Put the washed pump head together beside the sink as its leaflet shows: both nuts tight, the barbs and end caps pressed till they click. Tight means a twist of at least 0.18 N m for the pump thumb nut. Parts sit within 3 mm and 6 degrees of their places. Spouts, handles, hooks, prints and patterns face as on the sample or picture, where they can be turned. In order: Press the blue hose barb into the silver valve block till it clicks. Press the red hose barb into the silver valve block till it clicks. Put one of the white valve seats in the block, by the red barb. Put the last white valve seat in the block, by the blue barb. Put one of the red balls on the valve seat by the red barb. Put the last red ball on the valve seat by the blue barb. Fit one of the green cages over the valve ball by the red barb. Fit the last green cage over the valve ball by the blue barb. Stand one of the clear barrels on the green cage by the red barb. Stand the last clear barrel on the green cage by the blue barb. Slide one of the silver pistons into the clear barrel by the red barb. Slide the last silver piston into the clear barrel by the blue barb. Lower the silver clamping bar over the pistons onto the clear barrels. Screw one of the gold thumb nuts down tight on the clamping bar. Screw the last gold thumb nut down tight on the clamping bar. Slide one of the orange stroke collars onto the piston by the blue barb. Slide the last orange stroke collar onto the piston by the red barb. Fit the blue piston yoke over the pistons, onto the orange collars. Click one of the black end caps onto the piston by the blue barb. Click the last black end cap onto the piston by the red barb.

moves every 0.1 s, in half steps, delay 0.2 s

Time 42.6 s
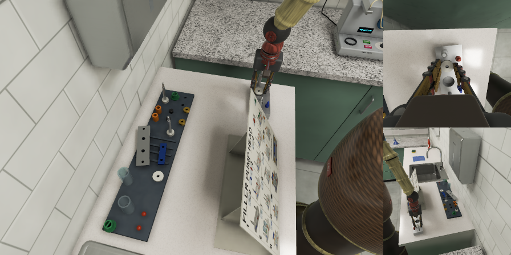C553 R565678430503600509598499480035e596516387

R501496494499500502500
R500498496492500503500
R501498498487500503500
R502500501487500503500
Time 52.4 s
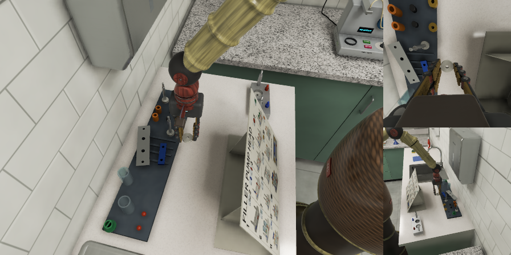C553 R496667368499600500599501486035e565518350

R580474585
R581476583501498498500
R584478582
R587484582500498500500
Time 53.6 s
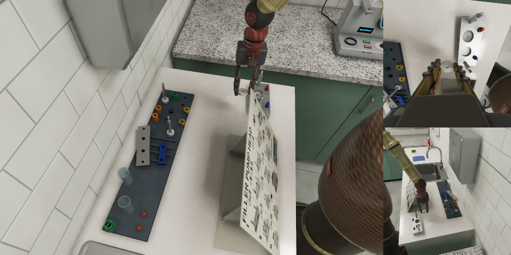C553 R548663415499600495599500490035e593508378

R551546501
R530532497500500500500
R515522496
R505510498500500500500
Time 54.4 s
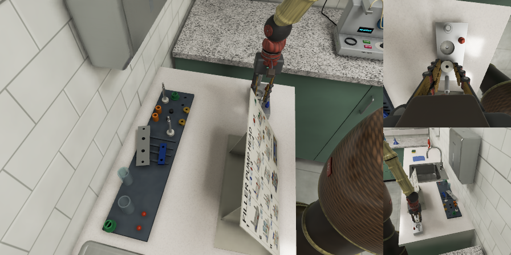C553 R564678418499600490600500490035e597516388

hold
R501496494
R499496493
hold
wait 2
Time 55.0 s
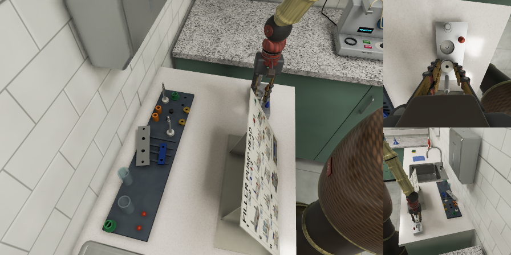C553 R563677418499600490600500490035e596516387

hold
R502502496
R502504496
R504504497
Re487504513
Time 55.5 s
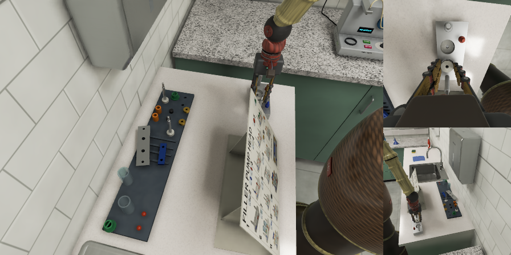C553 R563678418499600490600500490035e596516387

R502498501
R502498501501500498500
R503498499505500498500
R502498496512500499500
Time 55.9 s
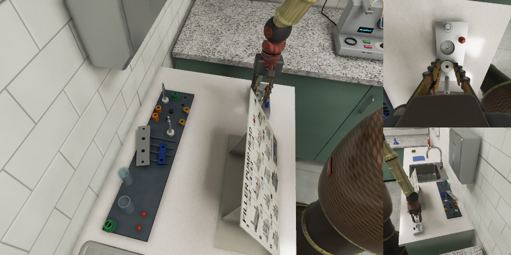C553 R563678418499600490600500490035e596516388

R503500495514500498500
R503498495512500499500
R502498496
hold
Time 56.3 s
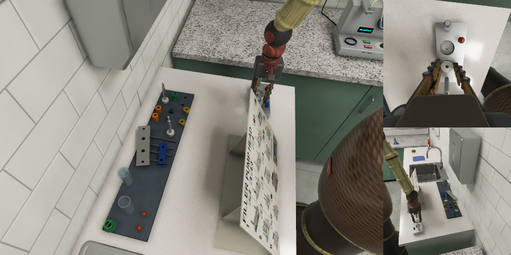C553 R564679418500600498600500490035e595515386

hold
hold
hold
hold
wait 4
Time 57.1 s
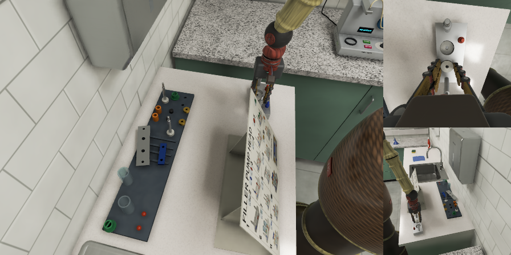C553 R564679418500600499600500490035e595515385

hold
hold
R501496498500500500510
R501496498500500500508
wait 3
R502496496
hold
hold
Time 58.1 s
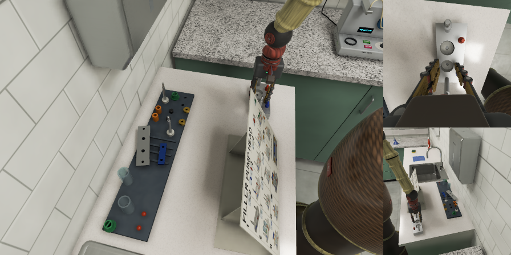C553 R564679418500600499600500490043e595515385

hold
R496482498
R490466497502500501482
R469446495
R447436489
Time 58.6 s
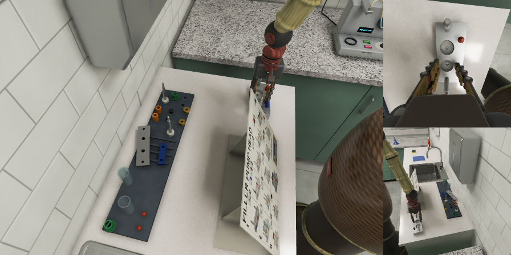C553 R563678417500600499600500490043e595514385

R425430480
R412432469
R409444454498502499500
R409454441
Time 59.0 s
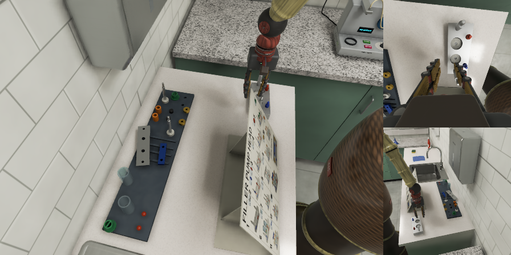C553 R552665415500600500600500490032e593506376

R413470427500502500500
R414476421
R420486415
R422494410
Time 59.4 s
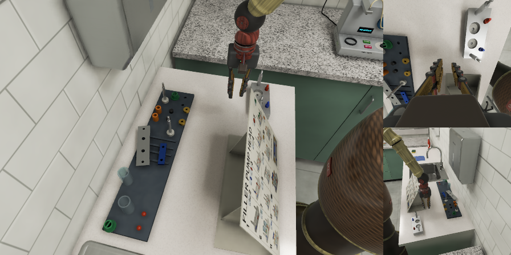C553 R535658405500600500599500489025e588505369

R429502406
R432506403497502501500
R435508402
R439510402499502502500
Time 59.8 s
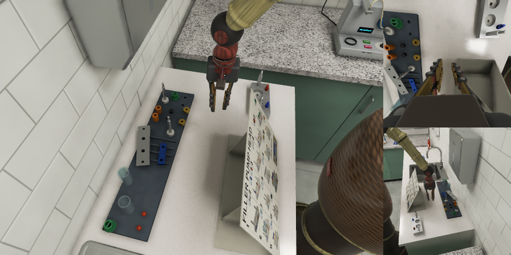C553 R519657387500600501599500489025e580506359

R443512400
R443512400
R446516399
R445516401497502501500
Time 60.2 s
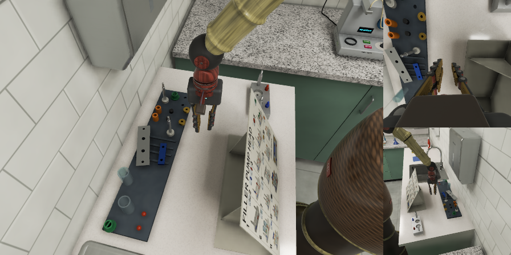C553 R506659367500600501599500488025e572509349

R445518401
R445516401
R446516399
R445516401499502502500
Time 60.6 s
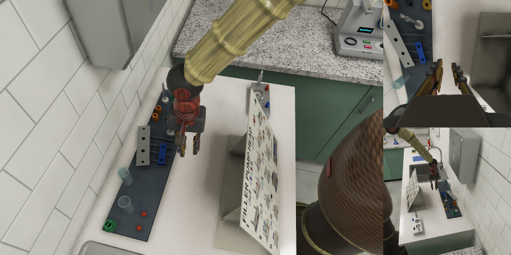C553 R495663347501600501599499487025e564515338

R447516402
R444516402
R442516402
R443520404
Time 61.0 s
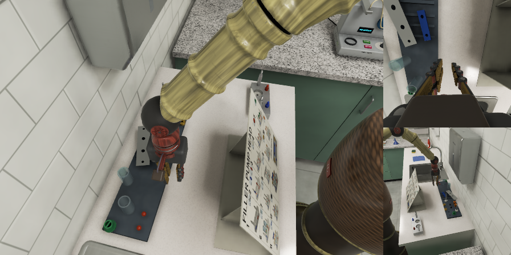C553 R483667326501600501599499486025e557522327

R440520410
R441520421499502502500
R445520441
R452522462
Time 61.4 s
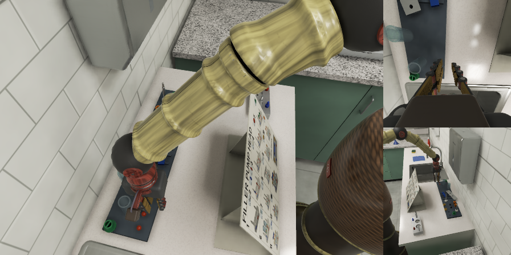C553 R471671306501600501599499486025e550532316

R466518483
R482514495
R496506503
hold
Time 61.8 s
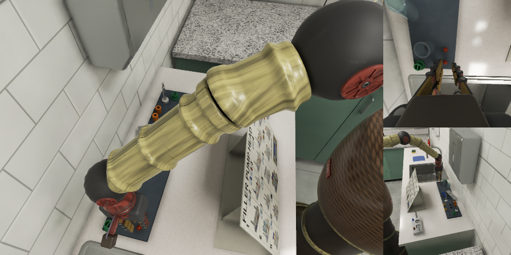C553 R461676297501600501599499485025e545544311

hold
hold
hold
hold
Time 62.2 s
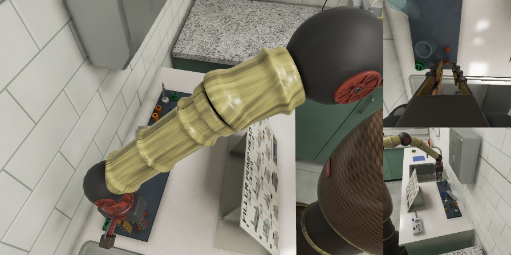C553 R460677297500600500599500485025e544545311

hold
R504496504
hold
R504496504
hold
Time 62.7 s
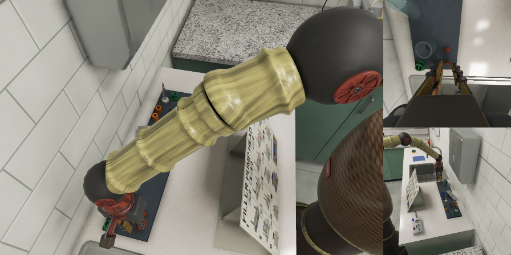C553 R460677297500600500599500485025e544545311

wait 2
R502504501
R502514501
R504522502
R504520502
